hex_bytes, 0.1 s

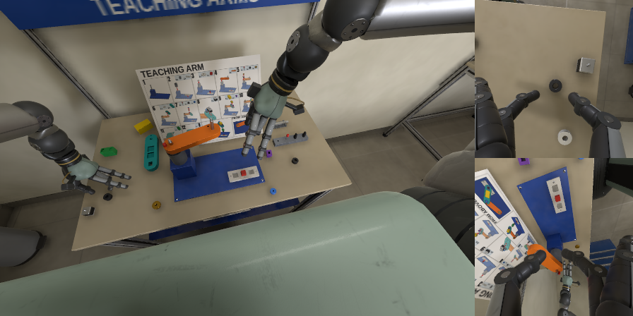R 34 375 326, -41 91 0, 1 0 -100, 23, tips 0 -22 144, 23 101 131, 0 19 146, -23 102 129. L -520 606 218, 7 95 -29, -97 0 -23, 46, tips 0 33 145, 23 -101 130, 0 -31 146, -23 -101 130. Base. Camera 1486, 0 86 51, 100 0 0

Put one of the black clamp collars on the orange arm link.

800800800800800800D0F8008008008008008008008008008008008007FC802835800800800A37800800800800800800800800800800800800800800800
